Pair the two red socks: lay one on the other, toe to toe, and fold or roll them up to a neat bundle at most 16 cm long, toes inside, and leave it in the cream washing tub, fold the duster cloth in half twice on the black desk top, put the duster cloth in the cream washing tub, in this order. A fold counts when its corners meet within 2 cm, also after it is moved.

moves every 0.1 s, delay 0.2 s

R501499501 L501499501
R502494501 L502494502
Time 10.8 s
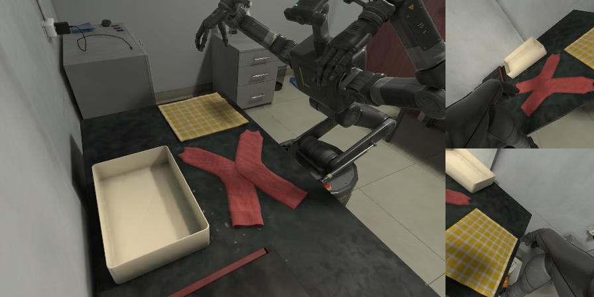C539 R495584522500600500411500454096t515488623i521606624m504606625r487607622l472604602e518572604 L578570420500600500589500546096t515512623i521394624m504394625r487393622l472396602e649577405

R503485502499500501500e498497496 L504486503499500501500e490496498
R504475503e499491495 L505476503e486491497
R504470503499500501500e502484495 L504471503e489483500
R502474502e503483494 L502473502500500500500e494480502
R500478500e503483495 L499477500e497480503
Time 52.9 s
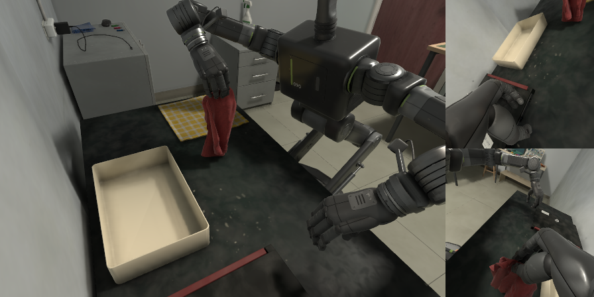C539 R504587424525596512544500410001t515536624i521552626m505553627r487549623l472549609e475554515 L558615326500600500599500485040t515481625i521426625m504426625r487425622l472423609e650583350

R516529468e502505468
R518527466
R519525465
R519526464
R518526463e510511460
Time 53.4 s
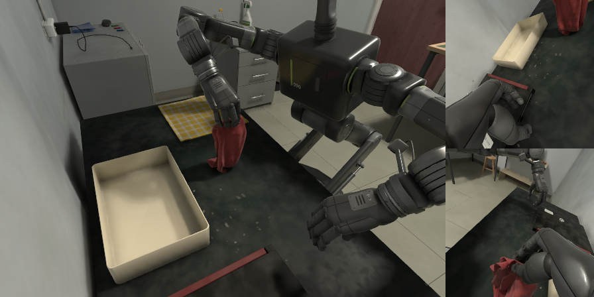C539 R512602407526596513544500410001t515536624i521552626m505552627r487549623l472549609e476557500 L558615326500600500599500485040t515481625i521426625m504426625r487425622l472423609e650583350

R518525463e513510460
R519524464
R519524464
R519524464
R518522466e522516463
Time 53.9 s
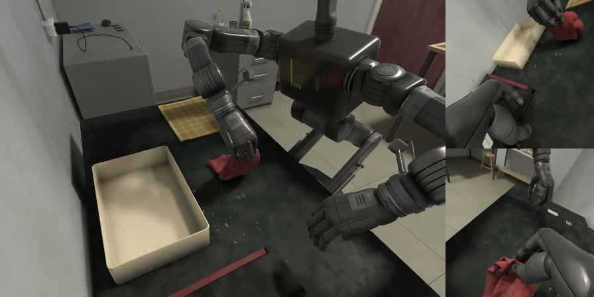C539 R523618384526596513544500410001t515536624i521552626m505552627r487549623l472549609e483566475 L558615326500600500599500485040t515481625i521426625m504426625r487425622l472423609e650583350

R515518472
R510512480
R506506491
R502501498
hold
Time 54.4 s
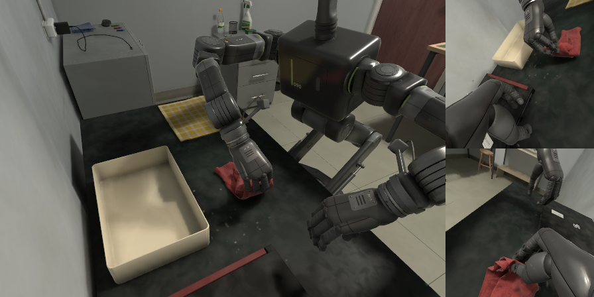C539 R530626371525596513544500410001t515536624i521552626m505552627r487549623l472549609e492572462 L558615326500600500599500485040t515481625i521426625m504426625r487425622l472423609e650583350

hold
hold
hold
R500498502
hold
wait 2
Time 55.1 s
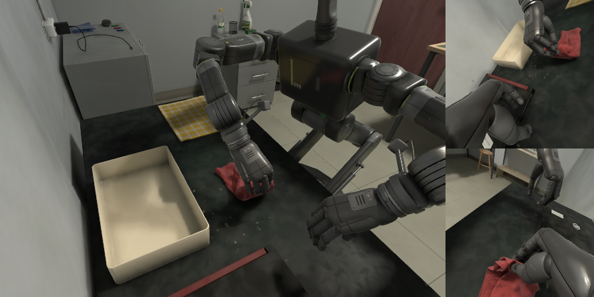C539 R530627371525596512544500410001t515536624i521552626m505552627r487549623l472549609e492572462 L558615326500600500599500485040t515481625i521426625m504426625r487425622l472423609e650583350

hold
R492496509498501500500
R483494519495501500500
R474492528492502499500
R471494534490502499500
R472499538490502499500
R476505539490502499500e477512551
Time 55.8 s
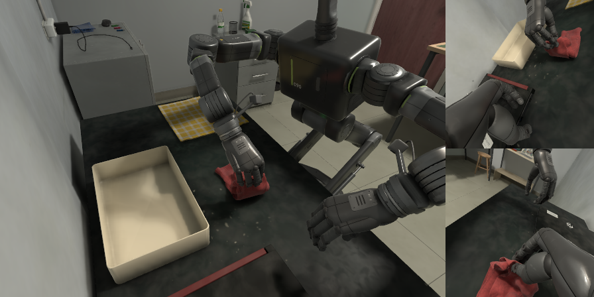C539 R524625377526596505543494410001t515536624i521552626m505553627r487549623l472549609e485572472 L558615326500600500599500485040t515481625i521426625m504426625r487425622l472423609e650583350

R480512538490502499500e482515548
R483517536491502499500e487519546
R486518531492501499500e492522540
R489518526493501499500e495522534
R491518522494501499500m501483490e498521527
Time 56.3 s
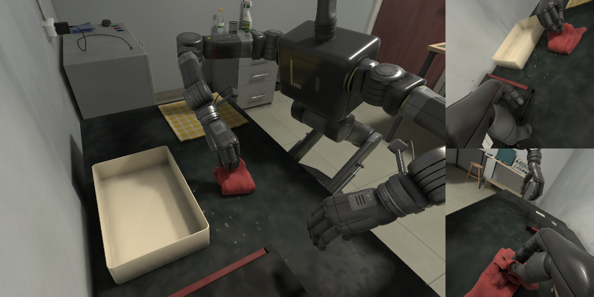C539 R511629396527595486539476411001t515537624i521552626m505553627r487549623l472549609e473579499 L558615326500600500599500485040t515481625i521426625m504426625r487425622l472423609e650583350

R493516517495501499500
R496508510
R499503504499500500500
hold
hold
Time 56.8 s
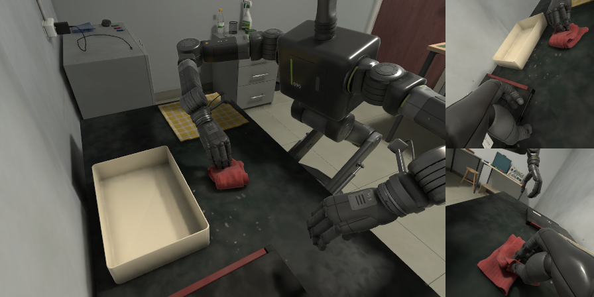C539 R506638405528593476537466413000t515537624i521552626m502552627r487548622l472549609e472589513 L558615326500600500599500485040t515481625i521426625m504426625r487425622l472423609e650583350

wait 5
R500498501t507544475 Lt500502500i500498500m500498500r500498500l500498500
R500497501t505536482i498479490m502490494r499504500l499505501 Lt500507500i500493500m500493500r500493500l500493500
Rt502510496i499501498m501507498r499517501l498514502 Lt500513500i500488500m500487500r500487500l500487500
R500496502t500484500i500520499m502524500r500526500l499525501 L500498503t500516500i500484500m500484500r500484499l500485498
R499488506501501501500t501477501i500521500m502518499l501524499 L496499509500498500500t500518500i500483500m500483500r500483499l500486496
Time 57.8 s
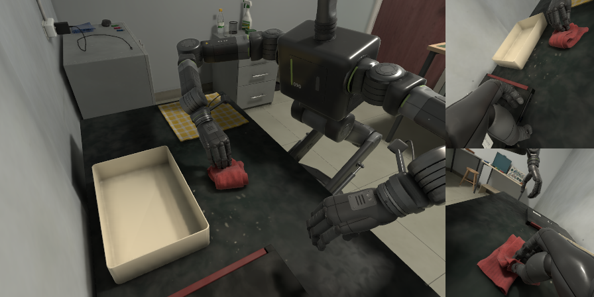C539 R506637405528593476537466413001t515537624i521553626m502553627r487549622l472550610e472589513 L558615326500600500599500485045t515483625i521423625m504423625r487423622l472421609e650583350

R496478511502502502500t500474500i500522498m502517498r501509498l502516498 L490500516500496500500t500518499i500483500m500483500r500486499l500487494
R493470518503503503500t500489500i500510499m501507499r501506499 L484501526500494500500t500514498i500487499m500486500r500487500l500490495
R489467525504504503500t500498500i500503500m500503500l501503499 L480501534500493500500r500491500
R484475535504505503500r500503500e502476533 L477501538500492500500
R480487545504505503500t500502500e505483542 L476502540500491500500e486501495
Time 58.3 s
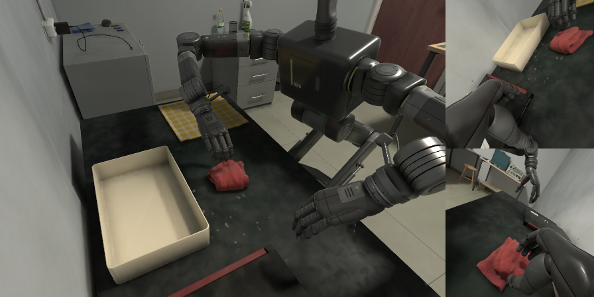C539 R504629410525594478535470411048t515515624i521578625m505577625r487574622l472578609e471582517 L554616332500600500600500490096t515510624i521396625m504397626r487398621l472398603e650583350

R478495549505505503500i500499500 L475502541500490500500
R478497549505505504500 L475501541499490500500
R478499549505504504500 L476503541500490500500
R478499549505504504500 L476502540500490501500
R478499549505504504500e519499542 L475501540500491501500
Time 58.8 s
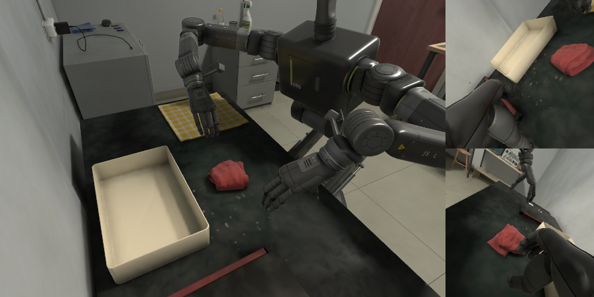C539 R493623432517597483528479406045t515517624i521577626m504577625r488577622l473580609e474574540 L541618353500600500600500507096t515512623i521395624m504394626r487393621l472396602e641585347

R478499549505505504500 L475502541500491500500
R479499548505505503500 L476502540500490500500
R478499549505505503500 L476503540501490500500
R478498549504504504500 L476502540501491500500
R478499548505504504500 L476503539500491500500e445502508
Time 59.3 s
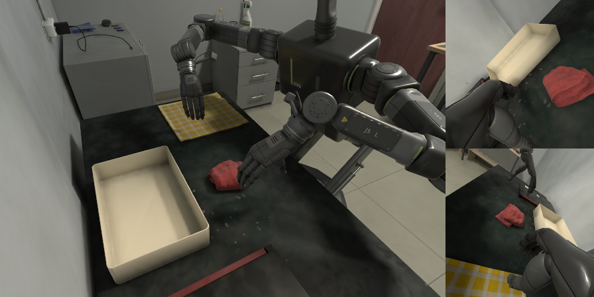C539 R480623462509599491520490403045t515517624i521577626m504577625r488577622l473580609e488576566 L526619376500600500596500526096t515512623i521395624m504394626r487393621l472396602e614589345

R479499546505504503500 L478502537500491500500e447500511
R480498543505504503500 L480502534500492500500e452500514
R485498534504504503500 L484501526500493501500
R490499524 L489500518500495501500
R496499512501501501500 L496500509
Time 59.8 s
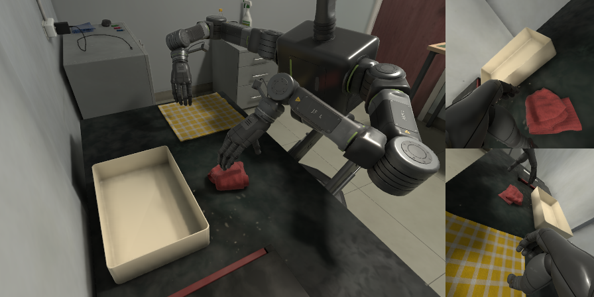C539 R468623485503600498513498401045t515517624i521577626m504577625r488577622l473580609e498579577 L514621395500600500592500540096t515512623i521395624m504394626r487393621l472396602e592589349

hold
R501498499501500501500 L501499500
hold
hold
hold
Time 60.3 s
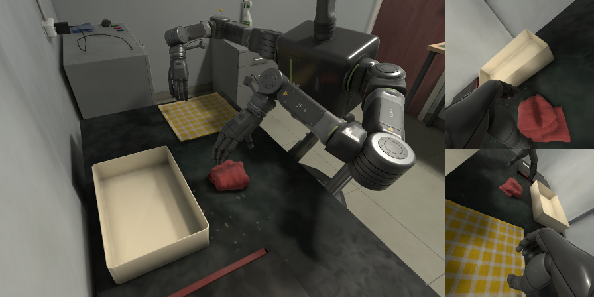C539 R465623491500600500511500401045t515517624i521577626m504577625r488577622l473580609e501580580 L511621400500600500590500544096t515512623i521395624m504394626r487393621l472396602e585589352

hold
R502499499 L502499499
R502498498 L502499498
hold
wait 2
L501509499500503500500
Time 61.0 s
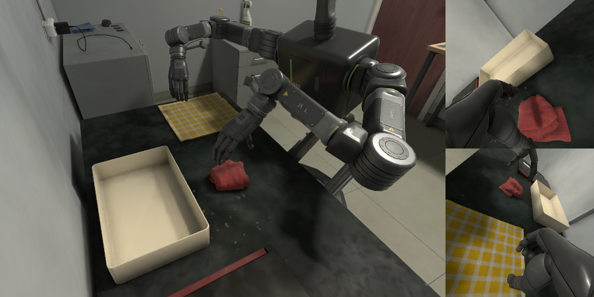C539 R465622491500600500511500401045t515517624i521577626m504577625r488577622l473580609e501580579 L511621399500600500590500544096t515512623i521395624m504394626r487393621l472396602e585590352

L499520498500508500500
L498530496500511500500
L498535495500513500500
L498533497500511500500
R502499500 L499528498500508500500e509511499
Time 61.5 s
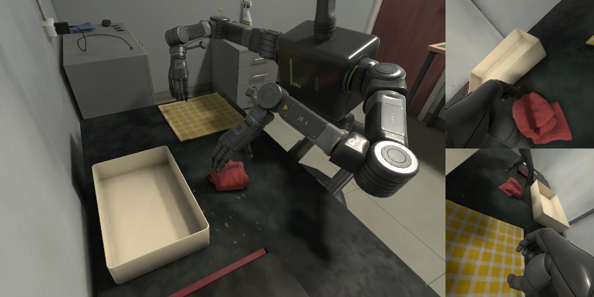C539 R465623491500600500511500401045t515517624i521577626m504577625r488577622l473580609e501580579 L510631398500600500594500533096t515512623i521395624m504394626r487393621l472396602e589594351

L500521499
L501514499500501501500
L501506500
L501501500
L501499500
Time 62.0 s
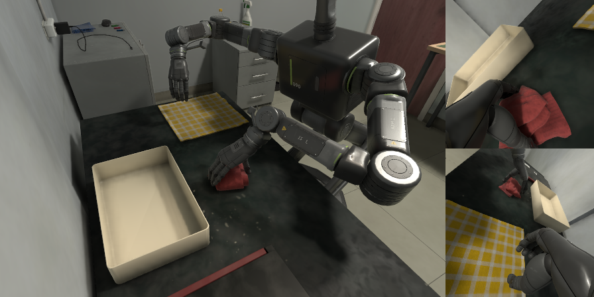C539 R466623491500600500511500401045t515517624i521577626m504577625r488577622l473580609e501580579 L509644397500600500597500523096t515512623i521395624m504394626r487393621l472396602e593600351

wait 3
Lt500492502i500502501m500503500r500503500l500501501
Lt500487502i500508501m500508500r500509500l500505503
Lt500484501i500511501m500512500r500512500l500508504
Lt500489500i500512500m500511500r500512500l501508504
Lt500491500i500511500m500511500r500512500l501508503
Lt500489500i500511500m500512500r500512500l500507503
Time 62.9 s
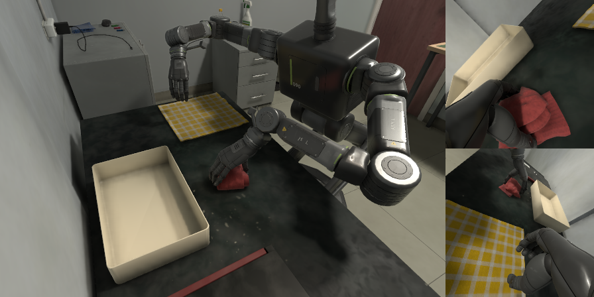C539 R466623491500600500511500401045t515517624i521577626m504577625r488577622l473580609e501580579 L509644398500600500597500523083t515500625i521403626m504401626r487402621l472401605e593601351

Lt500487500i500512500m500512500r500512500l500508502
Lt500489500i500511500m500512500r500512500l500512501
Lt500491500i500511500m500512500r500511500l500512500
Lt500499499i500502499m500501499r500505500l500508500
Lt500493498i500504499m500502499r500504500l500507500
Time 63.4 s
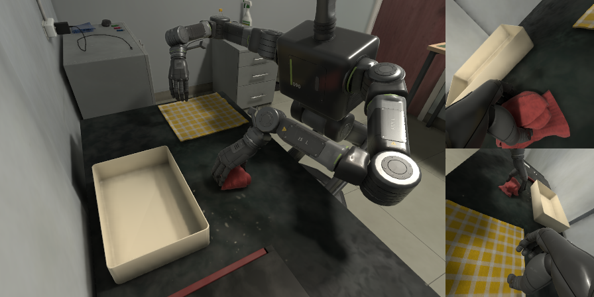C539 R466623491500600500511500401045t515517624i521577626m504577625r488577622l473580609e501580579 L509644397500600500597500523049t515484625i521421626m504419626r487421622l473415609e593601351

Lt500493498i500503499m500502499r500504500l500506500
Lt500493499i500504500
hold
Lt500497500i500502500r500502500l500502500
Lt500497500i500502500m500502500l500502500
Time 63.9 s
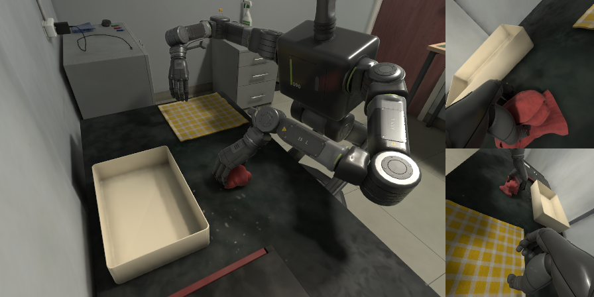C539 R466623491500600500511500401045t515517624i521577626m504577625r488577622l473580609e501580579 L509644397500600500597500523035t515476623i521428625m504426625r487429622l472427609e593601351

Li500503500r500502500l500503500
Lt500497500m500502500
L501497500t500497500i500503500m500502500r500502500l500502500
L501491500i500502500r500502500l500502500
L501482500t500499500r500502500l500503500
L500473499m500501500r500502500
L499466498t499500500
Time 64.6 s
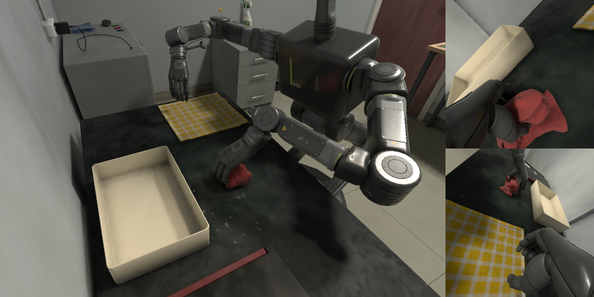C539 R466623491500600500511500401045t515517624i521577626m504577625r488577622l473580609e501580579 L509643398500600500597500523028t516474624i521431625m504429625r487433622l472430609e593600351

L497461494t499501500e494478498
L494460491r500501500e494476498
L490461487
L489466486
L491473488i500499500
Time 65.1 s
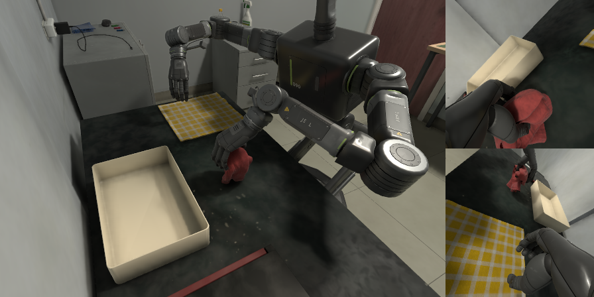C539 R466623491500600500511500401045t515517624i521577626m504577625r488577622l473580609e501580579 L507623395500600500597500523030t515475624i521432625m504430625r487435622l472433609e590589350

L494481491
L497490495
L500496498500500500500
L501499500
hold
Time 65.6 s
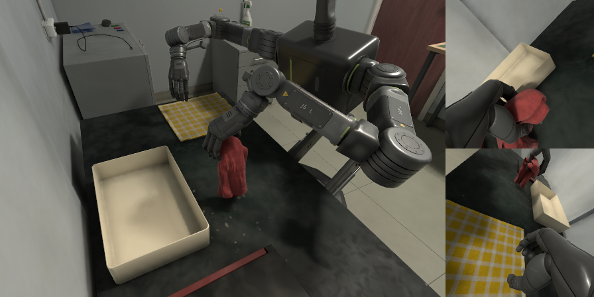C539 R466623491500600500511500401045t515517624i521577626m504577625r488577622l473580609e501580579 L503613390500600500597500523030t515475624i521431625m504430625r487435622l472433609e589585350

hold
hold
hold
hold
hold
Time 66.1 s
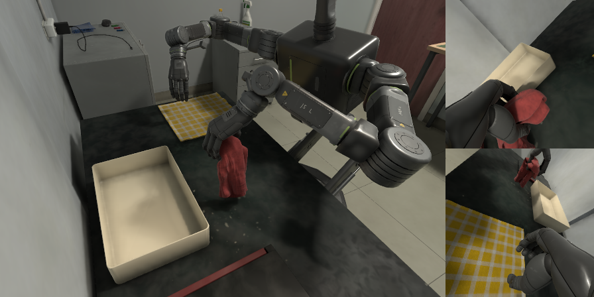C539 R466623491500600500511500401045t515517624i521577626m504577625r488577622l473580609e501580579 L503613390500600500597500523030t515475624i521431625m504430625r487435622l472433609e589585350

hold
hold
hold
hold
hold
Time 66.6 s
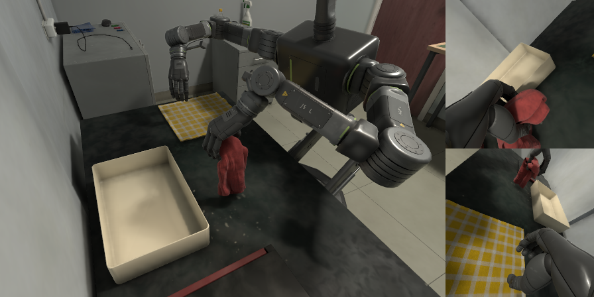C539 R466623491500600500511500401045t515517624i521577626m504577625r488577622l473580609e501580579 L503613390500600500597500523030t515475624i521431625m504430625r487435622l472433609e589585350

hold
hold
hold
hold
hold
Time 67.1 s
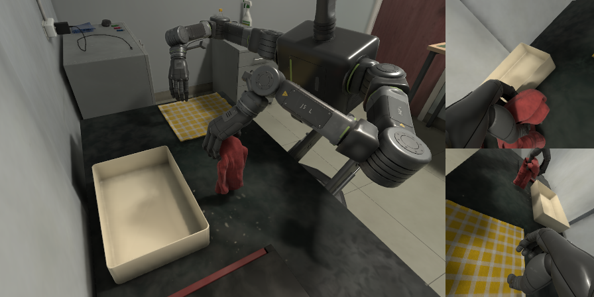C539 R466623491500600500511500401045t515517624i521577626m504577625r488577622l473580609e501580579 L503613390500600500597500523030t515475624i521431625m504430625r487435622l472433609e589585350

hold
hold
hold
hold
hold
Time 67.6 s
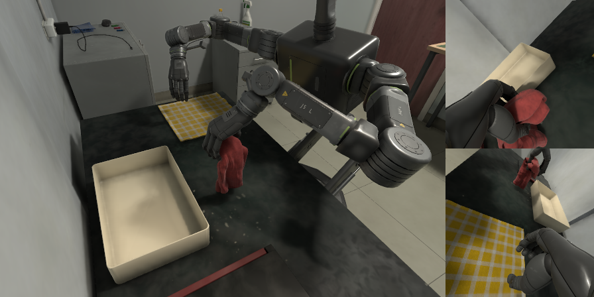C539 R466623491500600500511500401045t515517624i521577626m504577625r488577622l473580609e501580579 L503613390500600500597500523030t515475624i521431625m504430625r487435622l472433609e589585350

hold
hold
hold
hold
hold
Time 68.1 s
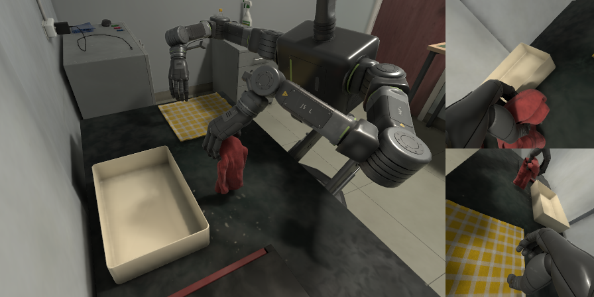C539 R466623491500600500511500401045t515517624i521577626m504577625r488577622l473580609e501580579 L503613390500600500597500523030t515475624i521431625m504430625r487435622l472433609e589585350

hold
hold
hold
hold
hold
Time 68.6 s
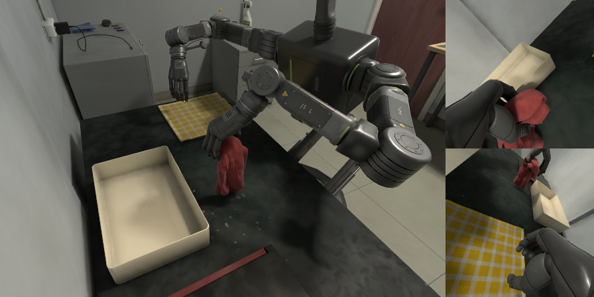C539 R466623491500600500511500401045t515517624i521577626m504577625r488577622l473580609e501580579 L503613390500600500597500523030t515475624i521431625m504430625r487435622l472433609e589585350

hold
hold
hold
hold
hold
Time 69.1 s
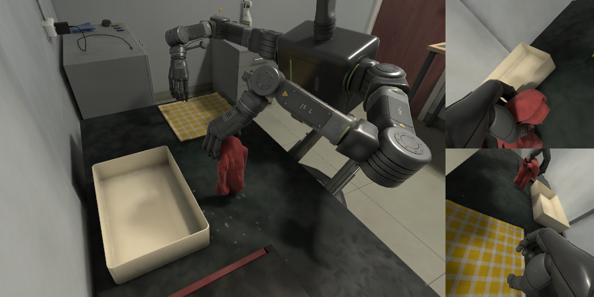C539 R466623491500600500511500401045t515517624i521577626m504577625r488577622l473580609e501580579 L503613390500600500597500523030t515475624i521431625m504430625r487435622l472433609e589585350

hold
hold
hold
hold
hold
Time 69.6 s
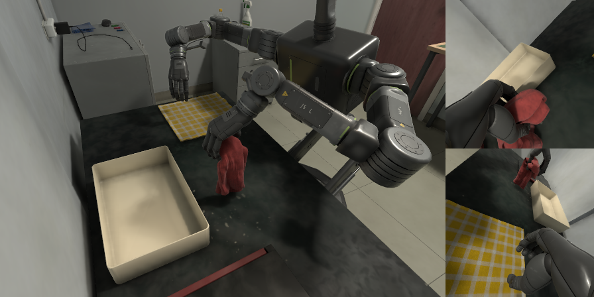C539 R466623491500600500511500401045t515517624i521577626m504577625r488577622l473580609e501580579 L503613390500600500597500523030t515475624i521431625m504430625r487435622l472433609e589585350

hold
hold
hold
hold
hold
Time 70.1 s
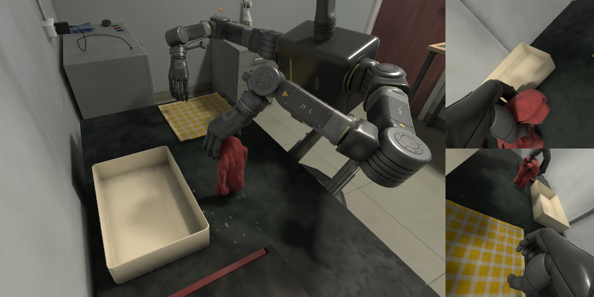C539 R466623491500600500511500401045t515517624i521577626m504577625r488577622l473580609e501580579 L503613390500600500597500523030t515475624i521431625m504430625r487435622l472433609e589585350

hold
hold
hold
hold
hold
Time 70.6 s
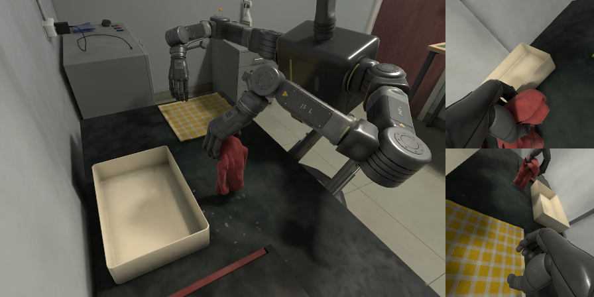C539 R466623491500600500511500401045t515517624i521577626m504577625r488577622l473580609e501580579 L503613390500600500597500523030t515475624i521431625m504430625r487435622l472433609e589585350

hold
L498489501
L493478501500499501500
L487466502500497501500
L481459502499496501500
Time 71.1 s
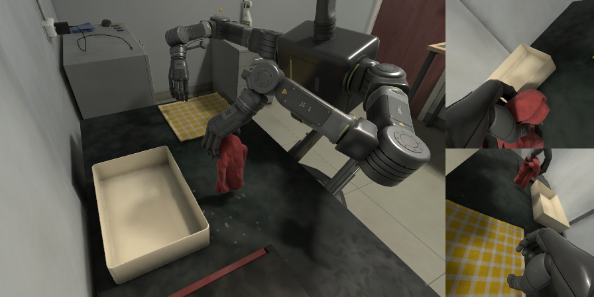C539 R466623491500600500511500401045t515517624i521577626m504577625r488577622l473580609e501580579 L501609390500600500597500524030t515475624i521431625m504430625r487435622l472433609e587583350

L472460501499496502500e474474515
L464467498499496502500
L457479496499496502500
L452491495500496502500
L450497494500496502500
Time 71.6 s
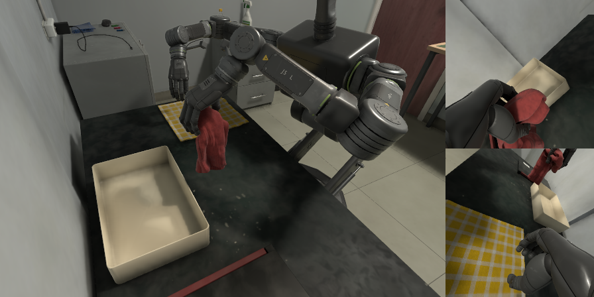C539 R466623491500600500511500401045t515517624i521577626m504577625r488577622l473580609e501579579 L487592390498600499595502530030t515475624i521431625m504430625r487435622l472433609e576573357

L450499493499496502500
L449500493499497503500
L451502493499497503500
L458511493499497502500
L466521492499497502500e479501531
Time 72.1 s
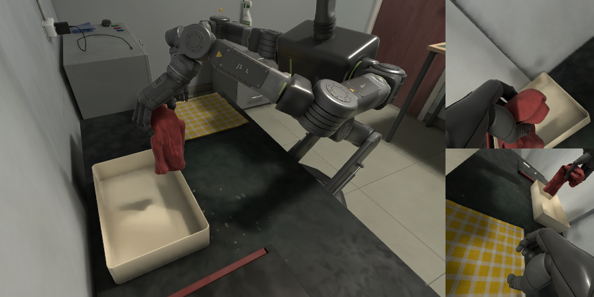C539 R466623491500600500511500401045t515517624i521577626m504577625r488577622l473580609e501579579 L459591387496600498593505536030t515475624i521431625m504430625r487435622l472433609e558569372

L480530492e489508515
L493534492e497516501
L500536492e502521493
L503534490e504520491
L508529484
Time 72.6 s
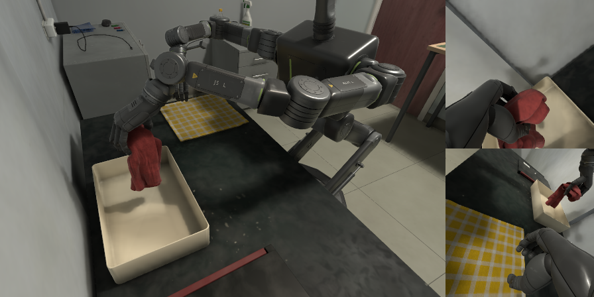C539 R466623491500600500511500401045t515517624i521577626m504577625r488577622l473580609e501580579 L446605383494600498592506539030t515475624i521431625m504430625r487435622l472433609e549572383

L512521477
L516517470
L517515467
L518515465
L519515464
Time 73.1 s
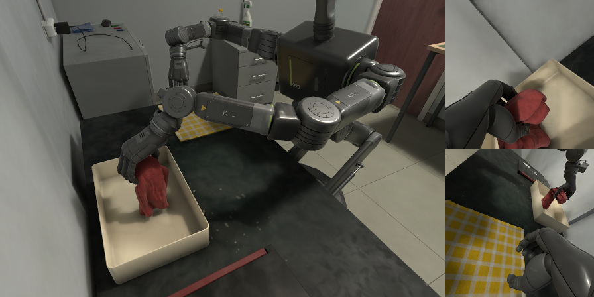C539 R466623491500600500511500401045t515517624i521577626m504577625r488577622l473580609e501580579 L451619371494600497592507539030t515475624i521431625m504430625r487435622l472433609e555581375

L518515465
L518515466e515507486
L517514469
L516513470
L514512475
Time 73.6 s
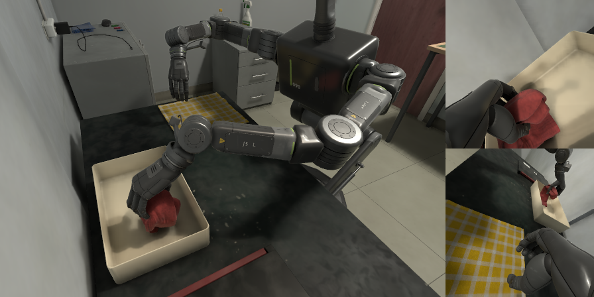C539 R466623491500600500511500401045t515517624i521577626m504577625r488577622l473580609e501580580 L460628353494600497592507539030t515475624i521431625m504430625r487435622l472433609e564587365

L511509480
L506504489
L503500496
hold
hold
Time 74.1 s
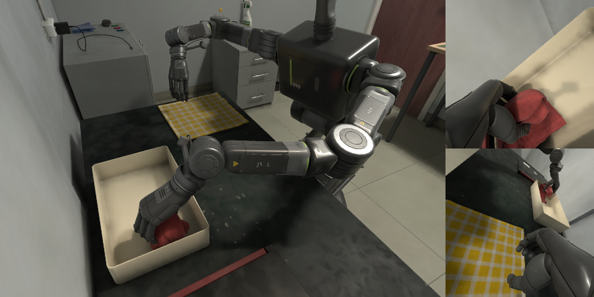C539 R466623491500600500511500401045t515517624i521577626m504577625r488577622l473580609e501580580 L466633342494600497592507539030t515475624i521431625m504430625r487435622l472433609e570590361

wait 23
L500506503
L499513506
L498517508
L498515507
L500509504
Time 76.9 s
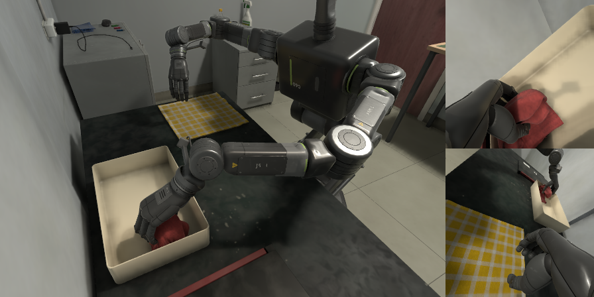C539 R466623491500600500511500401045t515517624i521577626m504577625r488577622l473580609e501580580 L465636344494600497592507539030t515475624i521431625m504430625r487435622l472433609e569592362

L501502501
hold
hold
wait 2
Lt500503501i500498501m500497501r500497501l500498500
L502497500t500514502i500487502m500487502r500484502l500489501
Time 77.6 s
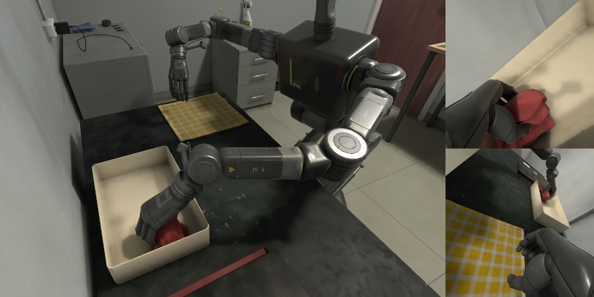C539 R466623491500600500511500401045t515517624i521577626m504577625r488577622l473580609e501580579 L464640346494600497592507539030t515475624i521431625m504430625r487435622l472433609e568594363

L502496500t500525501i500475501m500478501r500473501l497473498
Lt500526499i500475499m500478500r500471499l499475497
L501497500i500484498m500483498l501484496
L501496500t500508499m500491499r500491498l502492496
L501488500
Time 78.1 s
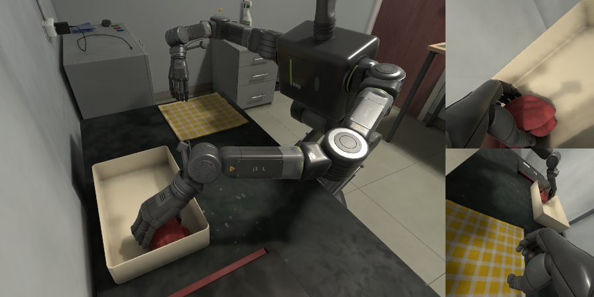C539 R466623491500600500511500401045t515517624i521577626m504577625r488577622l473580609e501580579 L464639346494600497592507539080t515501625i521405626m504407626r487406623l470406608e569594362

L502479500
L504468501r500499500e501483497
L507461503e504479495
L514459506
L520464509
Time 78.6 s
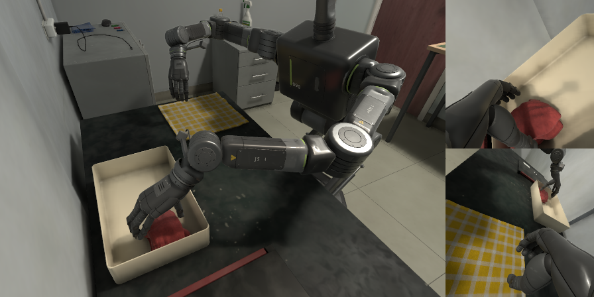C539 R466623491500600500511500401045t515517624i521577626m504577625r488577622l473580609e501580580 L465629346494600497592507539090t515506624i521401625m504401625r487400621l472404606e569589361

L520473508
L516482506
L509491504
hold
L501499500
